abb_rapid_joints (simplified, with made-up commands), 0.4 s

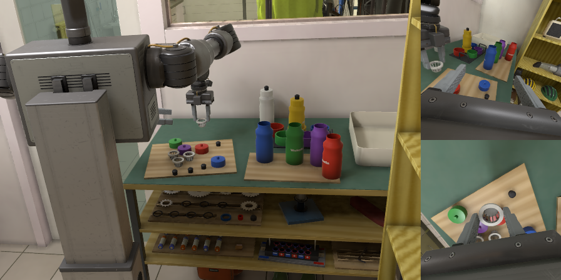R joints 90 23 -114 69 -67 8 -30, 617 -256 135, 1 0 -100, -21 -98 0, 48. L joints 63 17 -109 113 15 -18 -122, 399 -156 233, 18 -97 -17, -98 -18 0, 96. Torso joints 927. Base. Camera -1134 -446 830, 91 8 -41, 6 -100 -7
T_ROB_R: MoveAbsJ [90.5,22.5,-114.1,69.1,-67.5,8.3,-29.8], v10, fine, tool0;
T_ROB_R: g_MoveTo 47.6;
T_ROB_L: MoveAbsJ [63.4,17.3,-108.8,112.8,15.2,-18.5,-122.3], v10, fine, tool0;
T_ROB_L: g_MoveTo 95.8;
Set_torso [926.7];
Set_base [0.0,0.0,0.0];

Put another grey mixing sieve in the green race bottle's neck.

T_ROB_R: MoveAbsJ [98.1,39.5,-113.1,85.6,-72.6,7.6,-33.6], v300, fine, tool0;
T_ROB_R: g_MoveTo 44.2;
T_ROB_L: MoveAbsJ [63.4,17.3,-108.8,112.8,15.3,-18.5,-122.4], v10, fine, tool0;
Set_base [0.1,0.0,0.0];
